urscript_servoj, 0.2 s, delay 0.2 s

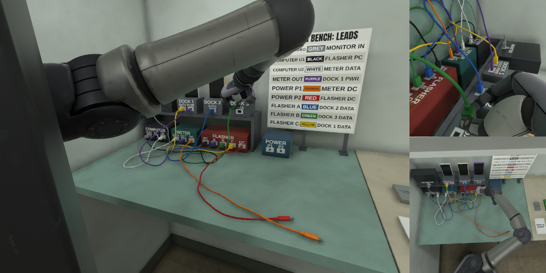R joints 49 122 112 95 -34 -31 -101, 363 -585 198, 39 -51 -77, 79 61 -1, 3, tips 13 29 104, 13 51 105, 6 38 53, -8 36 47. Torso joints 741. Base. Camera -298 -148 362, 85 -41 -33, -45 -89 -5
servoj([0.8627, 2.1375, 1.9607, 1.6520, -0.5905, -0.5428, -1.7694])
rq_move(247)
set_thumb([0.013, 0.029, 0.104])
set_index([0.013, 0.051, 0.105])
set_middle([0.006, 0.038, 0.053])
set_ring([-0.008, 0.036, 0.047])
set_torso([0.741])
set_base([0.000, 0.000, 0.0000])

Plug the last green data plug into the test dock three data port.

servoj([0.8796, 2.0714, 1.9534, 1.5808, -0.5911, -0.5708, -1.8069])
rq_move(255)
set_thumb([0.014, 0.038, 0.101])
set_index([0.014, 0.042, 0.102])
set_middle([0.006, 0.037, 0.053])
set_base([0.000, 0.000, 0.0003])
